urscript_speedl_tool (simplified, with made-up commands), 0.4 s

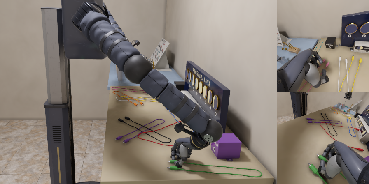R 148 560 914, -33 94 -6, -19 0 98, 4, tips 17 32 106, 18 59 108, 6 44 74, -10 40 66, -22 39 59. L 45 393 1733, 24 94 -25, -72 0 -69, 12, tips 17 -28 106, 18 -66 108, 6 -43 74, -10 -40 66, -21 -39 60. Base. Camera 558, 1 30 96, 100 -2 0

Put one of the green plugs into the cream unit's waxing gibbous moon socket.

right: speedl(in_tool([0.004, 0.002, -0.017, 0.00, 0.00, 0.00]), a=5)
right: rq_move(255)
right: set_thumb([0.011, 0.059, -0.036])
right: set_index([0.014, -0.056, -0.040])
right: set_middle([0.000, -0.001, -0.011])
right: set_ring([0.000, 0.000, -0.012])
right: set_little([0.003, 0.000, -0.010])
left: speedl(in_tool([0.000, 0.000, 0.000, 0.00, 0.00, 0.00]), a=5)
left: rq_move(223)
left: set_thumb([0.000, 0.000, 0.000])
left: set_index([0.000, 0.000, 0.000])
left: set_middle([0.000, 0.000, 0.000])
left: set_ring([0.000, 0.000, 0.000])
left: set_little([0.000, 0.000, 0.000])
set_base([0.000, 0.000, 0.000])
